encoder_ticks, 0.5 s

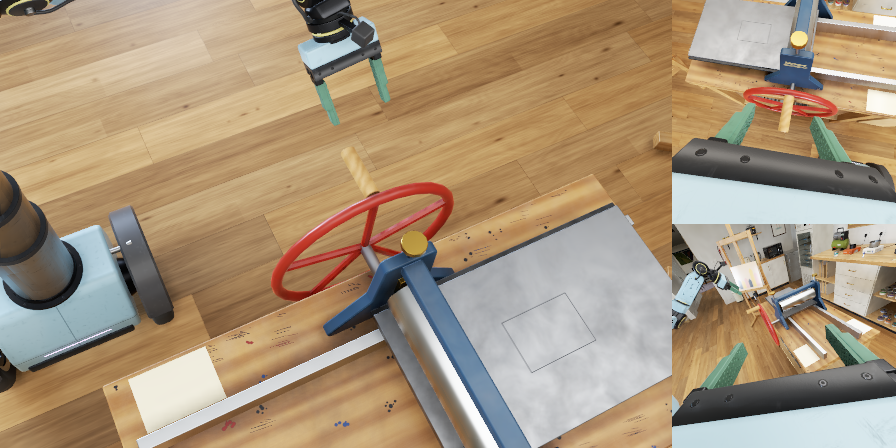R joints 38 34 -14 136 -98 70 0, 378 -75 1294, 35 90 -28, 93 -36 -2, 110. L joints -29 66 60 102 -109 86 -14, 349 645 1185, 57 13 -81, -1 -99 -16, 78. Torso joints 411. Camera 898 269 2082, -37 25 -89, 44 90 7
2483,2439,1891,3590,932,2849,2048,110,1722,2799,2730,3208,810,3023,1889,78,411

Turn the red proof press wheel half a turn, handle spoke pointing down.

2484,2440,1890,3590,933,2848,2049,110,1724,2799,2731,3209,810,3025,1888,78,359
